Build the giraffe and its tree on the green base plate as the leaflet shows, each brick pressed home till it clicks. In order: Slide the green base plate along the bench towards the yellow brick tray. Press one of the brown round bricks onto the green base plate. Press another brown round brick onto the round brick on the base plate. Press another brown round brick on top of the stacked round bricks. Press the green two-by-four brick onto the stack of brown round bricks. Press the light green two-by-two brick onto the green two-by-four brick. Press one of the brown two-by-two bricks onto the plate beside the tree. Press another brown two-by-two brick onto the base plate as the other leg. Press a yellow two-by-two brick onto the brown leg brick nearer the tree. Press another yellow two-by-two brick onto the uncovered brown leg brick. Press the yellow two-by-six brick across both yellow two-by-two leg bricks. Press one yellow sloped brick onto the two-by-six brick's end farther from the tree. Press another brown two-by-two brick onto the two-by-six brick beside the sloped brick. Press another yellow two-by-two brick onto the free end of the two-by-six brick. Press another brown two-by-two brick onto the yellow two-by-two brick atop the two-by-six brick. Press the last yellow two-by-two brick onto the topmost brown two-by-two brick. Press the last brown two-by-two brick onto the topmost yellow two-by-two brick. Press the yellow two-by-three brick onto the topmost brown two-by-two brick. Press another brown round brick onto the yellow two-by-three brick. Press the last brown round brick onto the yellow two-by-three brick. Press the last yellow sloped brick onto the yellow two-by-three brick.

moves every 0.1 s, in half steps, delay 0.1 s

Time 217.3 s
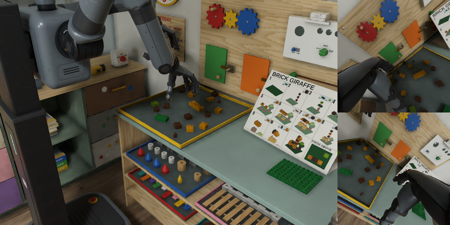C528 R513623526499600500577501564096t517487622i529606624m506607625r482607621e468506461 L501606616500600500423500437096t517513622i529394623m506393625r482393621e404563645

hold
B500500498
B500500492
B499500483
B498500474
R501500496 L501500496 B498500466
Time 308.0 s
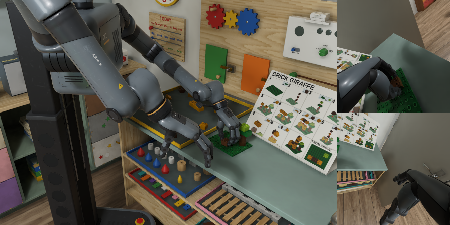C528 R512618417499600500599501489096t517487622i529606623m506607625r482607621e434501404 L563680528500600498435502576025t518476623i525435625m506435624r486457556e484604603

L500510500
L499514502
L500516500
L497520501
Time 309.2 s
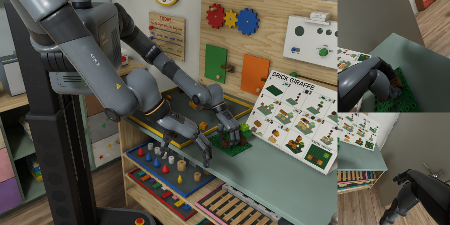C528 R511618417500600500599500489096t517487622i529606623m506607625r482607621e434501404 L563682528501600497435503576025t517477623i525436624m506436623r486457556e484606602

L498510503
L498508503
hold
hold
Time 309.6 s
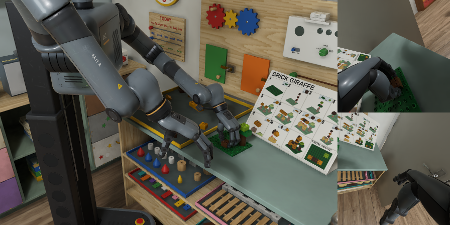C528 R512618417499600500599501489096t517487622i529606623m506607625r482607621e434501404 L563682528501600497435502576025t517477623i525436624m506436623r486457556e484605602

L498502503
L498496503
L497496501499504502500
L498496499499508502500
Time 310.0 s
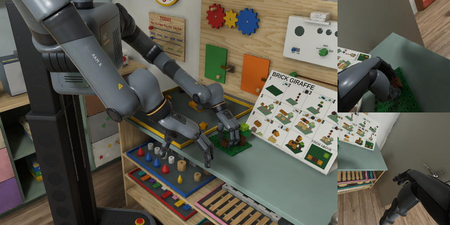C528 R512618417499600500599501489096t517487622i529606623m506607625r482607621e434501404 L563682528500600497436502577025t516477623i525436624m506435623r486457556e484605603

L498494499500508500500
L498492499500506500500
hold
hold
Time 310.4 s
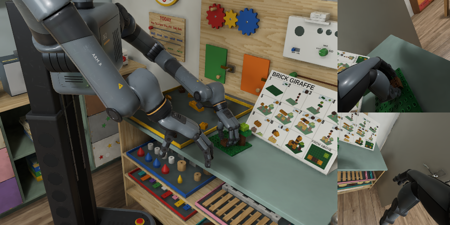C528 R512618417499600500599501489096t517487622i529606623m506607625r482607621e434501404 L563680528500600497440502580025t516477623i525436624m506435623r486457556e486603604

hold
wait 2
L503502499
L506504502
L503508502
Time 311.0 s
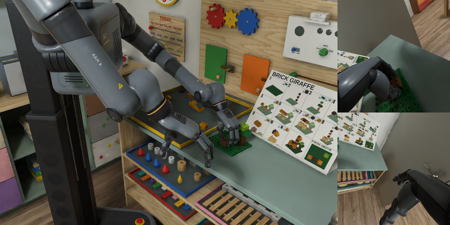C528 R512618417499600500599501489096t517487622i529606623m506607625r482607621e434501404 L563681528499600497439502580025t516477623i525436624m506435623r486457556e486603603

L500510500
L498512499
L500514500
L499520502
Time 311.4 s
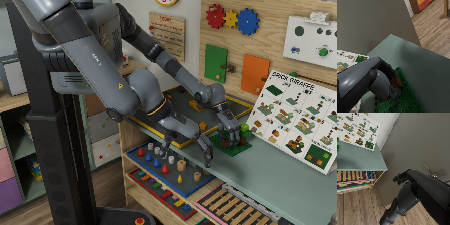C528 R512618417499600500599501489096t517487622i529606623m506607625r482607621e434501404 L563683528500600497440502580025t517477623i525436624m506436623r486457556e486603603

L497526501
L497532501
L496538502
L496540502
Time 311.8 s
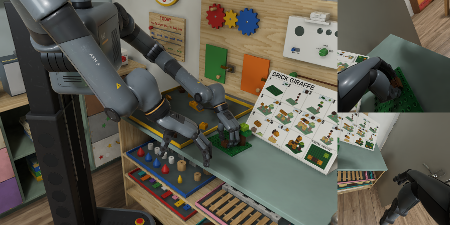C528 R511618417500600500599500489096t517487622i529606623m506607625r482607621e434501404 L563683528500600497439502580025t516478623i525436624m506436623r486457556e486604602

hold
L496534502
L498526503
R507502500 L499518502
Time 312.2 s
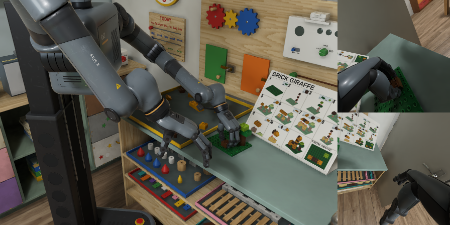C528 R511618417500600500599500489096t517487622i529606623m506607625r482607621e434501404 L563683528499600498439501580025t516477623i525436624m506436623r486457556e487604602

L499512502
R504500501
L499512502
hold
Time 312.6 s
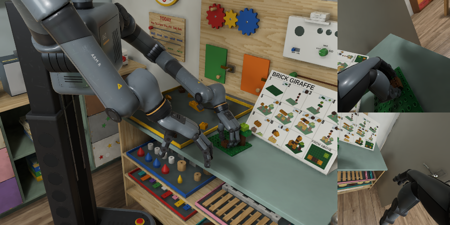C528 R512618417499600500599501489096t517487622i529606623m506607625r482607621e434501404 L563683528499600498440501580025t516477623i525436624m506436623r486457556e486604602

hold
L499504502t502477494i499511497m500509497
L498498503t500499500i500501500m500501500
Lt500501500i500499500m500499500
Lt500501500i500499500m500499500
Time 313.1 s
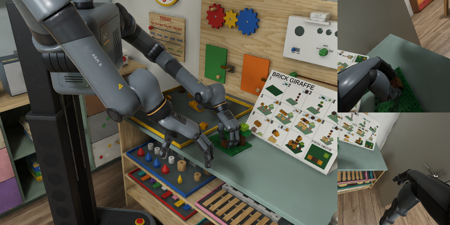C528 R512618417499600500599501489096t517487622i529606623m506607625r482607621e434501404 L563682528499600497440502580029t516480624i525435625m506435624r486457556e486603603

Lt500501500i500498500m500498500
Lt500502500i500497500m500498500
L500496500501500498500t500503500i501493500m500493500r500502504
L500492500504500498500t500501500r500503506
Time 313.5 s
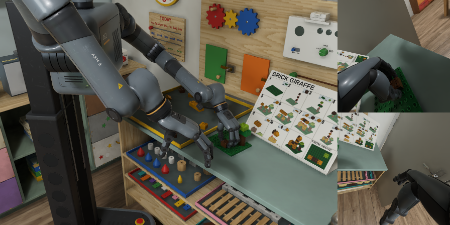C528 R512618417499600500599501489096t517487622i529606623m506607625r482607621e434501404 L563682528500600497440502580034t516482624i525431625m506431624r486457557e486603603

L500492500t501499500m500496501r500502507
Lt501497500i500499500r500501506
Lr500500505
hold
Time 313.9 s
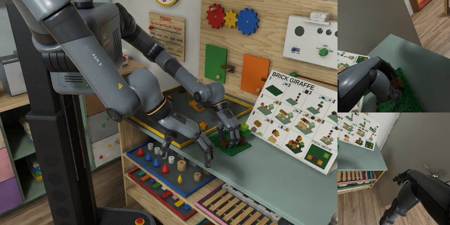C528 R512618417499600500599501489096t517487622i529606623m506607625r482607621e434501404 L563681529500600499440501580037t517480624i526427625m506427625r487460565e486603603

Lt500499500
hold
Lt500497500i500503500m500503500
Lt500494500i499506500m500506500
hold
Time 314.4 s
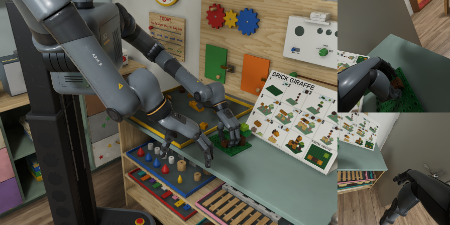C528 R512618417499600500599501489096t517487622i529606623m506607625r482607621e434501404 L563681529500600499440501580034t517479624i526429625m506429625r487460566e486603603

Lt500495500i499506500m500506500
Lt500493498i500504499m500504498
Lt502477493i499511497m500510496r500500498
Lt504462485i499518494m500517492r500500497
Lt505459482i498520493m500519491
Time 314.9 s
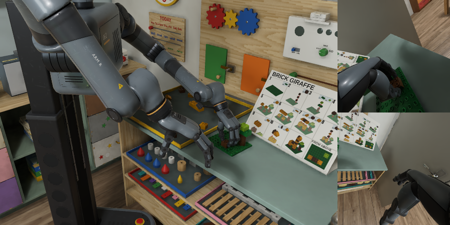C528 R512618417499600500599501489096t517487622i529606623m506607625r482607621e434501404 L563681529500600499440501580026t517475623i525433625m506432625r487460565e486603603

Lt505459482i498522492m500521491r500500497
Lr500500497
hold
Lr500500497
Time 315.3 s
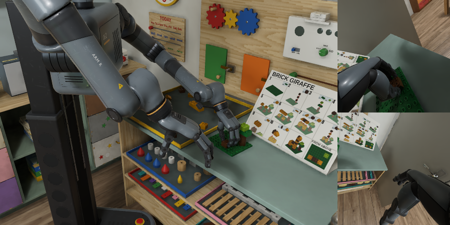C528 R512618417499600500599501489096t517487622i529606623m506607625r482607621e434501404 L563681529500600499440501580025t516474623i525433625m506432625r487460561e486603603

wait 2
L498506499t507459482r500499498
L498514499
L497518501
L497524501r500499498
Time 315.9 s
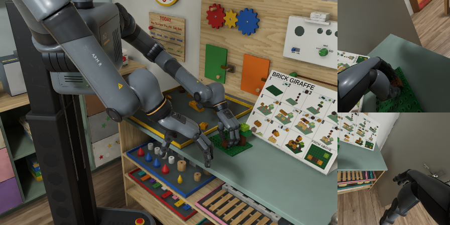C528 R512618417499600500599501489096t517487622i529606623m506607625r482607621e434501404 L563682528501600499440502580025t516474623i525433625m506433625r487459558e486604603

L497528501
L494532501
L496532502
hold
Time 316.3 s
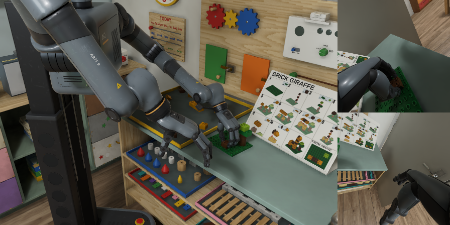C528 R511618417500600500599500489096t517487622i529606623m506607625r482607621e434501404 L563682528502600498440503580025t516475623i525434624m506433624r486458556e485604602

L496524502
R506502499 L496518502502500504500
L496512502
R504500501 L497506501
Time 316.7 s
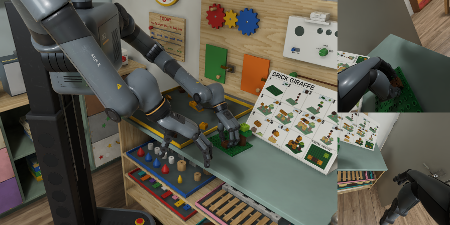C528 R512618417499600500599501489096t517487622i529606623m506607625r482607621e434501404 L563682528501600499440502580025t516475624i525434624m506434624r486458556e486604603

L497504501
hold
hold
L497502501t502477493i499511497m500510496
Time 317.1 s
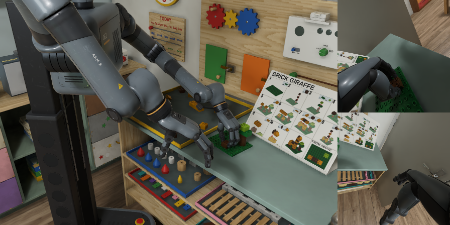C528 R512618417499600500599501489096t517487622i529606623m506607625r482607621e434501404 L563682528501600499440501580025t516475624i525434624m506433624r486458556e486604603

Lt500501500i500501500m500501500
L499500502i500499500m500499500
Lt500501500i500498500m500498500
Lt500501500i500498500m500498500
Li500497500m500497500
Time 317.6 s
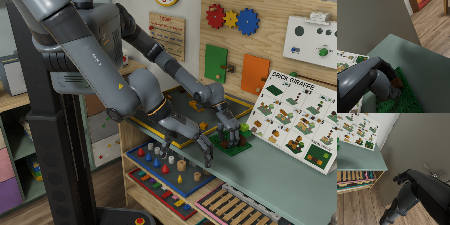C528 R512618417499600500599501489096t517487622i529606623m506607625r482607621e434501404 L563682529500600499440501580031t516479624i525431625m506431624r486458556e485604603

Lt501507499i501492500m500491500r500501504
L501500498t501510499i501488500m500488500r500501505
Lt501508500i501491500m500492500r500501505
Lt500504500m500496500r500501506
Lr500501505
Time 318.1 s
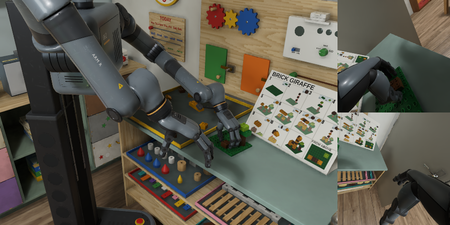C528 R512618417499600500599501489096t517487622i529606623m506607625r482607621e434501404 L563682528500600499440501580050t517487623i527421625m506420624r487459561e486604603

Lt500499500r500501504
Lr500500502
hold
Lr500500501
L500498500
L499486502
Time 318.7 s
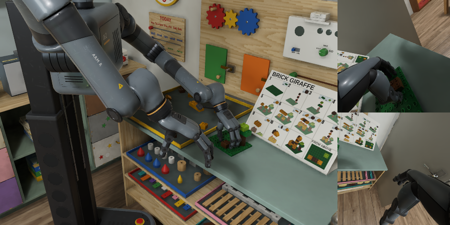C528 R512618417499600500599501489096t517487622i529606623m506607625r482607621e434501404 L563682528500600499440501580050t517487623i527420625m506420624r487460566e486604603

L498470503500498500500
L484460513500484500500
L469454530500468500500
L453458546499452502500
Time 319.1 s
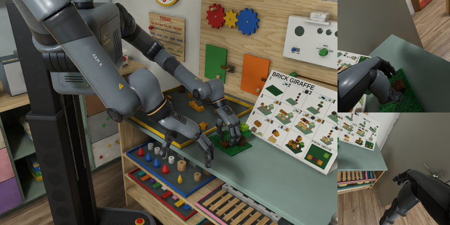C528 R512618417499600500599501489096t517487622i529606623m506607625r482607621e434501404 L561675530500600499434501575050t517487623i527420625m506420624r487460567e479603608

L445462559500440500500
L437470571500434500500
L434476579500432500500e388510518
L431482584500432500500
